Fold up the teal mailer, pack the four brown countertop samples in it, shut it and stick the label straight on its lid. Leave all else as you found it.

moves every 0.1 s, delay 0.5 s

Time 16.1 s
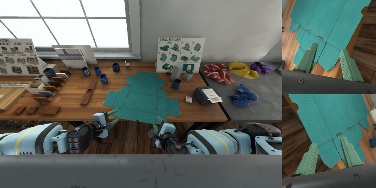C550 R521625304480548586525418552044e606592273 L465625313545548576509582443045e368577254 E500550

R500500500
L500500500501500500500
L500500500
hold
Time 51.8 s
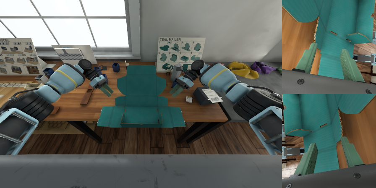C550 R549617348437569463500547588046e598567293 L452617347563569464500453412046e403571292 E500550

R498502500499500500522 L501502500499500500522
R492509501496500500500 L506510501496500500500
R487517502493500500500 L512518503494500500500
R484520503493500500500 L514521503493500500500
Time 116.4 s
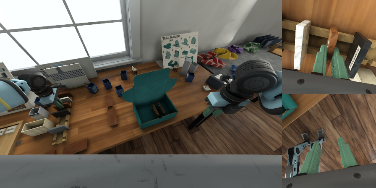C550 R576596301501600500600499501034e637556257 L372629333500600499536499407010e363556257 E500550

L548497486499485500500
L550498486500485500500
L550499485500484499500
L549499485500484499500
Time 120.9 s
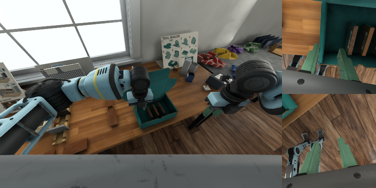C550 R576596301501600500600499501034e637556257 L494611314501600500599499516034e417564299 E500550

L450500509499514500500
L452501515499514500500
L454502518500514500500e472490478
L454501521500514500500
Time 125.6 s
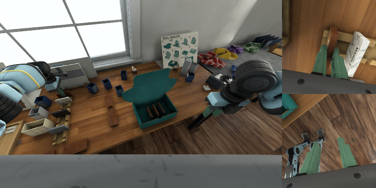C550 R576596301501600500600499501034e637556257 L362623357500600500535500406010e383556283 E500550

L547499480499485499500e489500487
L549500480500485499500e492500491
L550500479500484499500e495501494
L549500479499484499500e498501497
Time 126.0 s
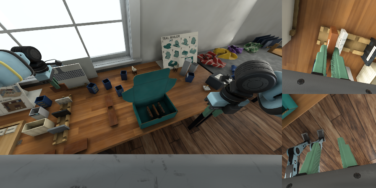C550 R576596301501600500600499501034e637556257 L371608354500600501545501411010e374551275 E500550

L550499480499484500500
L549499480500484500500
L549500480500485499500
L549500480499485499500
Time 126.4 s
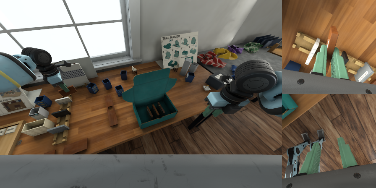C550 R576596301501600500600499501034e637556257 L392607345500600501563501423010e370551270 E500550

L549500480499485500500
L549500480500484500500e513502515
L549500480500484500500e516502517
L549499480500484500500e518504518
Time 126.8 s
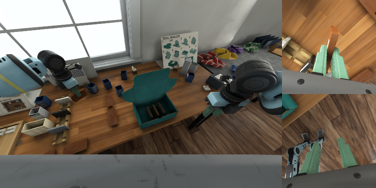C550 R576596301501600500600499501034e637556257 L413607335499600501580501441010e371553271 E500550

L549499479500484499500e522505520
L548499479500485499500
L548499480499485500500
L549500482499484500500
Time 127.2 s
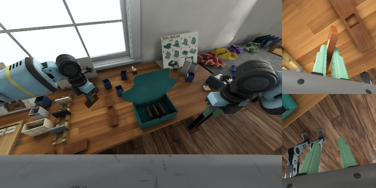C550 R576596301501600500600499501034e637556257 L435606326499600500592501461010e377554277 E500550

L550501485500484500500
L551500491500484500500
L552501497500483500500e546502520
L552502504500483500500
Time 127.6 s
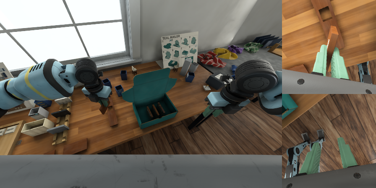C550 R576595301501600500600499501034e637556257 L457606317500600500599500484010e388557287 E500550

L551502510501484499500
L545512512501486499500
L537524512501489500500
L522538509500493500500
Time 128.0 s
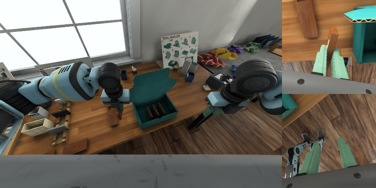C550 R576595301501600500600499501034e637556257 L479606312500600499600500508010e406559297 E500550

L507547504e507521495
L500543501e500519495
L498531500501500499514e499514496
L499516500
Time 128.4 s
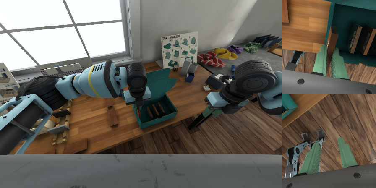C550 R576596301501600500600499501034e637556257 L500610316500600500595500531010e426563301 E500550

hold
hold
hold
L500500500
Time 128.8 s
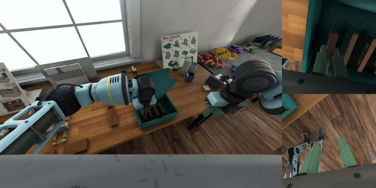C550 R576596301501600500600499501034e637556257 L504628317500600500594500535010e429570299 E500550

hold
hold
L500482500
L500465500
L499459499
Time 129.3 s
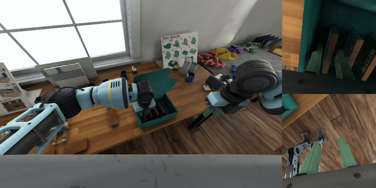C550 R576596301501600500600499501034e637556257 L504631318500600500594500535024e428571299 E500550

L497460495499500501516
L493463488
L488468480500500500500e486484502
L484472476
L484475475
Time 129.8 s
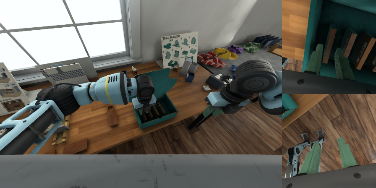C550 R576596301501600500600499501034e637556257 L504618317500600500594499535024e428566300 E500550

L490486484
hold
hold
hold
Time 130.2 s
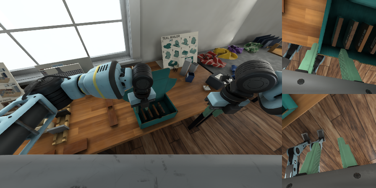C550 R576596301501600500600499501034e637556257 L499603309500600500594500535040e422559301 E500550

hold
B499498502
L500500500 B499493505
B498488509
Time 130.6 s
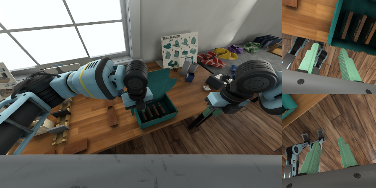C550 R576596301501600500600499501034e637556257 L496600305500600500594500535040e420558301 E500550

B497484512
B496480515
B495476518
B494473521
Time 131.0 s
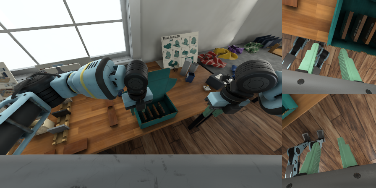C550 R576595301501600500600499501034e637556257 L497600305500600500594500535040e420558301 E500550

B494470524
B494468526
B494466527
B493464528
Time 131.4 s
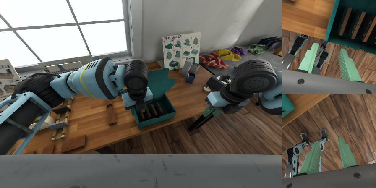C550 R576596301501600500600499501034e638556257 L497600305500600500594500535040e420558301 E500550

B493463528
B493463528
B493463528
B494465528
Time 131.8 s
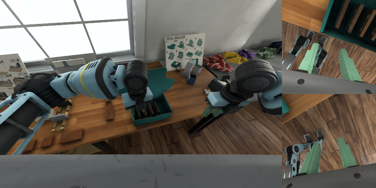C550 R576596301501600500600499501034e637556257 L496600305500600500594500535040e420558301 E500550

B494466527
B494468525
B494471522
B495474520
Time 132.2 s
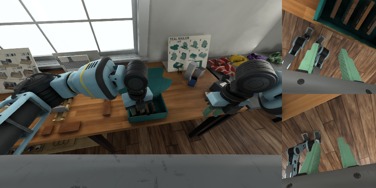C550 R576596301501600500600499501034e637556257 L496600305500600500594500535040e420558301 E500550

B496478518
B496481515
B497485511
B498490507
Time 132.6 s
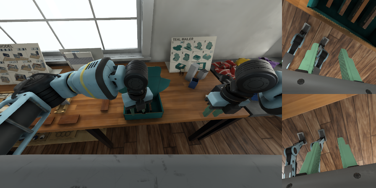C550 R576596301501600500600499501034e636556256 L496600305500600500594500535040e419558302 E500550

B499495504
hold
hold
hold
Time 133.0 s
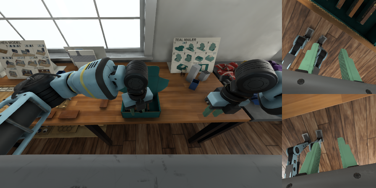C550 R576596301501600500600499501034e637556257 L496600305500600500594500535040e420558301 E500550

hold
hold
R491498512504490504512 L485497506494494492500
R482495523507479508500 L470493512488488483500
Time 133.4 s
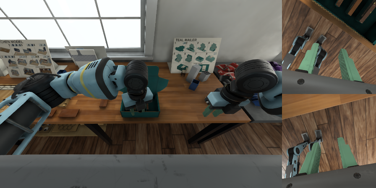C550 R576596301501600500600499501034e637556257 L496600305500600500594500535040e420558301 E500550

R477494527508476509500 L463492515486486480500
R477494527509476509500 L464491515487487480500
R480495526509476509500 L466490516487487480500
R480495526509475509500 L466489516486486481500
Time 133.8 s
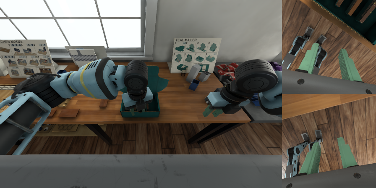C550 R575595303498600502600502507041e636556258 L494599306505600497592497539040e415559300 E500550

R479494527509476509500 L466490516486486481500
R479493527509476509500 L466489517486486480500
R480493528509476509500 L469489518486487481500
R480493530509476509500 L472488520486487481500
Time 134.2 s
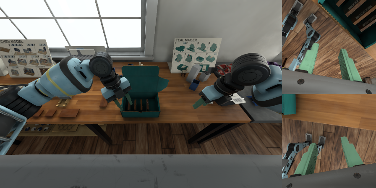C550 R565593315482598511589511544046e634559263 L478595313537591481578480559040e392565288 E500550

R482493532509476509500 L478489524487486481500
R483493534509475509500e482504520 L485489528487486480500
R484493537510475509500 L493489531486486480500
R485493538509476509500 L499489534486487481500
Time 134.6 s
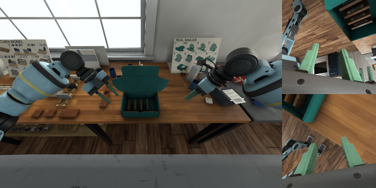C550 R556590326464592514565514575046e629562268 L464590321566570474557475578040e380569276 E500550

R485493538509476509500 L504489537487487481500
R486492535509478508500 L507489539487486481500e518511511
R492495521506487505500 L509489540486486481500e520511511
R498498506502496502500 L508489538488487482500e521512511
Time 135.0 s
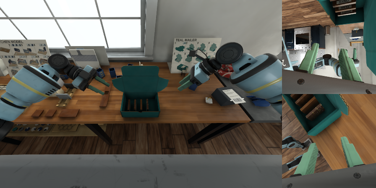C550 R548586344446584508526508596046e620565278 L456584335590538480529481594040e380574273 E500550

R501500500 L506493522493492489500e513508506
L502498507497497496500
hold
L500501500
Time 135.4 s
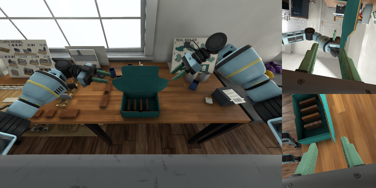C550 R543584355437578500500501600046e608565288 L459580350599510493508494600040e388579278 E500550

R498502500 L505500500
R490511500501499500500 L523500498501499500500
R481521500502499500500 L541500497502499500500
R480524500 L541500498
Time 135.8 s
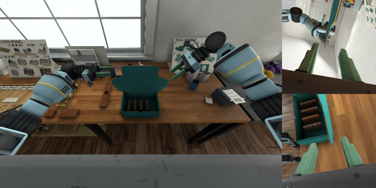C550 R543583355437577500500500600046e608565288 L460578356600500500500501600040e391581279 E500550

R483521500 L531499499
R490512500 L516500500
R496504499 L505500500
hold
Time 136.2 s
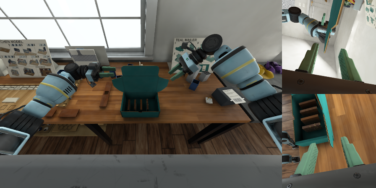C550 R538588355437577501499499600046e606567289 L469578355600500500500499600040e394583280 E500550

R500500500500500500460 L500500500500500500460
R500500500500500500460 L500500500
R500500500500500500460
hold
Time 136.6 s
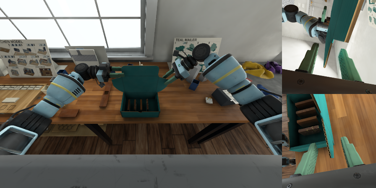C550 R534594355437577501499498600046e604570289 L478578355600500501499499600040e397584281 E500550

hold
hold
hold
hold
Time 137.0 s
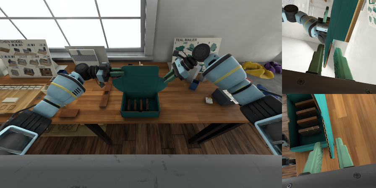C550 R534594355437578501499498600012e604570289 L478578355600500501499499600006e397584281 E500550

hold
hold
hold
R500499499 L499500501
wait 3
L499500498509499500500
L499501496519499500500e496503495
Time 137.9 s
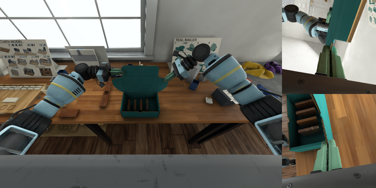C550 R534594355437578501500498600002e604570289 L478578355600500500500499600002e398584282 E500550

L499502494528499500500
L500503493536499501500
R500500500 L500505492541500501500
L500506492544500501500
L500508493544499500500
